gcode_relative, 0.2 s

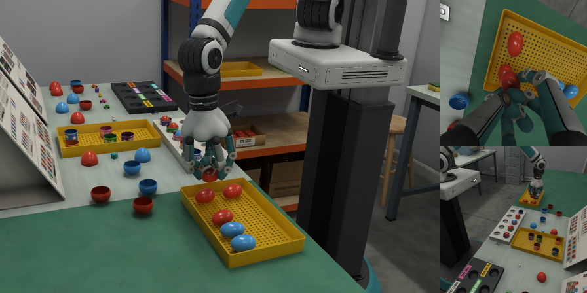R 521 400 81, -9 8 -99, 49 87 3, 20, tips 0 29 98, 23 -9 149, 5 -12 115, -6 -11 115, -22 -6 148. Camera 815 1249 527, -32 -86 -39, -94 33 5

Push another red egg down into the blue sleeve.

G91 G1 X-3.0 Y-24.9 Z4.1 A6.5 B-0.5 C4.3 S22.3
